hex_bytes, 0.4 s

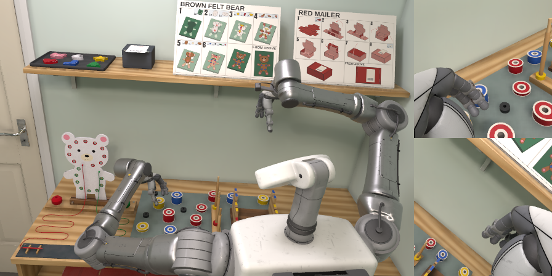R 236 496 1127, 0 100 0, -11 0 99, 104, tips 9 -10 133, 25 112 135, 7 113 135, -11 113 131. L -134 915 1205, 39 91 -14, -28 -3 -96, 63, tips 12 -12 134, 26 -91 136, 6 -90 135, -11 -43 71. Base. Camera 1058, 3 46 89, 100 -7 0

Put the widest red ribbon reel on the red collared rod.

800800800800800800000800800800800800800800800800800800800812725AA17DE8A388C656800800800800800800800800800800800800800800800
